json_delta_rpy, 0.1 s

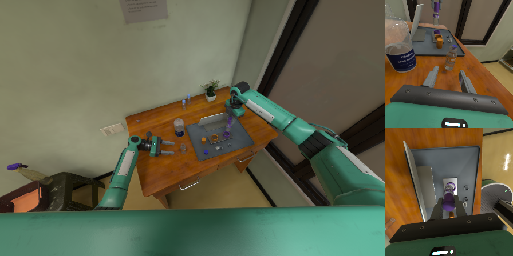R 670 -236 153, -1 -1 -100, -91 -42 1, 27. L 553 110 43, 4 -94 -33, -100 -4 -1, 53. Base. Head -1 52. Camera 131 -2 775, 62 -1 -79, -2 -100 0

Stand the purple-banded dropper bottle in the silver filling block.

{"right": {"position": {"x": -0.1, "y": 0.2, "z": -2.3}, "grip": 0.19}}
